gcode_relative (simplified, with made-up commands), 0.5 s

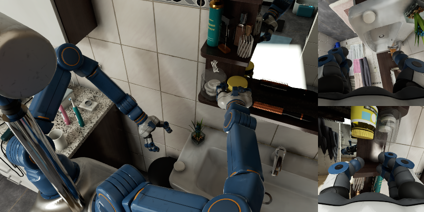R 494 -354 1313, 91 29 -30, -33 94 -8, 25, tips 0 -25 116, 15 23 117, -15 23 117. L 402 -100 1016, -4 -71 -70, 98 -18 13, 86, tips 0 55 116, 15 -54 118, -15 -54 118. Camera -213 -455 1967, 60 34 -72, 43 -90 -7

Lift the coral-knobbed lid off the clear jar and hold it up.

T1 G91 G1 X25.8 Y31.4 Z-2.3 A8.5 B-10.7 C12.4 S26.0
T2 G91 G1 X5.9 Y-27.3 Z-79.4 A-1.6 B13.4 C12.5 S87.1
